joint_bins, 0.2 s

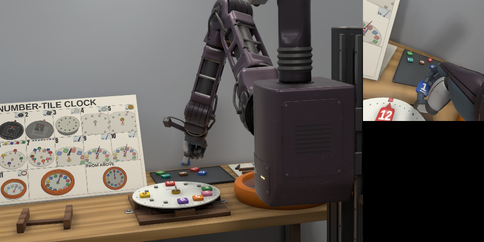R joints -2 135 -65 129 -144 39 -5, 203 -551 858, 24 -7 -97, -27 -96 0, 12, tips 14 22 91, 14 55 92, 6 38 53, -8 36 47, -18 35 43. Torso joints 562. Base. Camera 391 1105 1276, -11 -98 -17, -99 12 -4

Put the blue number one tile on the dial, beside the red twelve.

163 116 109 147 92 144 105 0 128 128 128 128 128 128 128 128 128 128 128 128 128 128 128 128 128 128 128
